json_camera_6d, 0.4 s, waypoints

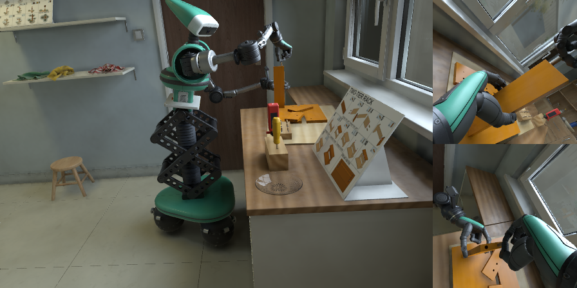R 377 -469 1845, 9 93 36, 76 -30 58, 0, tips 17 41 107, 19 52 108, 7 43 74, -10 41 66, -22 39 60. L 375 -339 1904, -22 38 -90, -97 0 24, 54, tips 15 -10 124, 23 -79 125, 6 -80 125, -10 -43 56, -22 -42 51. Base. Camera 1291, -9 -93 -36
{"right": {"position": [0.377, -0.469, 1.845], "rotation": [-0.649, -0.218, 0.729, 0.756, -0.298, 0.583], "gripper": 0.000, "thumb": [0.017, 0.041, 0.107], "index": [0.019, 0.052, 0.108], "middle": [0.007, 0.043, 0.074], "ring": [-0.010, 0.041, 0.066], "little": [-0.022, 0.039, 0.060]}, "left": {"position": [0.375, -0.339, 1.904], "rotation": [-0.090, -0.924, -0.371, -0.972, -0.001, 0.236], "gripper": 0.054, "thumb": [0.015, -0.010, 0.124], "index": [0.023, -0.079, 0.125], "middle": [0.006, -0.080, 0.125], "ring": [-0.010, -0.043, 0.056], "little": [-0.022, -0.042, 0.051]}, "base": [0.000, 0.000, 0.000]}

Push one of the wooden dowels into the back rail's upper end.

{"right": {"position": [0.378, -0.449, 1.853], "rotation": [-0.649, -0.219, 0.729, 0.755, -0.305, 0.581], "gripper": 0.000, "thumb": [0.021, 0.059, 0.093], "index": [0.023, 0.034, 0.095], "middle": [0.007, 0.043, 0.069], "ring": [-0.010, 0.041, 0.061], "little": [-0.021, 0.039, 0.056]}, "left": {"position": [0.375, -0.339, 1.904], "rotation": [-0.090, -0.924, -0.371, -0.972, -0.001, 0.236], "gripper": 0.040, "thumb": [0.018, -0.042, 0.118], "index": [0.023, -0.065, 0.123], "middle": [0.005, -0.065, 0.121], "ring": [-0.011, -0.042, 0.056], "little": [-0.022, -0.042, 0.051]}, "base": [0.000, 0.000, 0.000]}
